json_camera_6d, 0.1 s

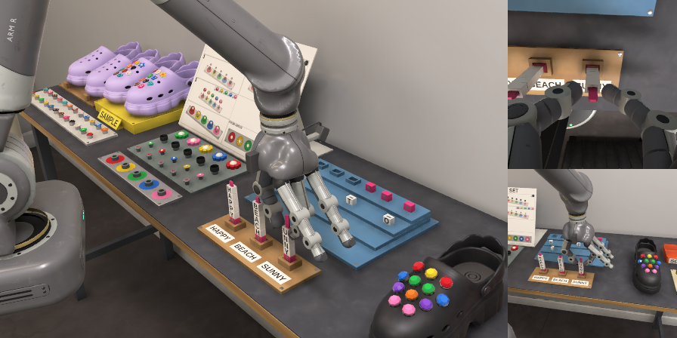R 54 92 1080, 8 89 45, 58 33 -75, 22, tips 0 -24 176, 30 122 159, 0 21 178, -30 125 157. Base. Camera 666, -7 -89 -45
{"arm": {"position": [0.054, 0.092, 1.080], "rotation": [0.812, -0.321, 0.487, 0.578, 0.328, -0.747], "gripper": 0.022, "thumb": [0.000, -0.024, 0.176], "index": [0.030, 0.122, 0.159], "middle": [0.000, 0.021, 0.178], "ring": [-0.030, 0.125, 0.157]}, "base": [0.000, 0.000, 0.000]}

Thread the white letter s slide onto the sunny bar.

{"arm": {"position": [0.053, 0.072, 1.071], "rotation": [0.812, -0.321, 0.487, 0.578, 0.328, -0.747], "gripper": 0.018, "thumb": [0.000, -0.023, 0.176], "index": [0.030, 0.125, 0.156], "middle": [0.000, 0.020, 0.178], "ring": [-0.030, 0.125, 0.156]}, "base": [0.000, 0.000, 0.000]}
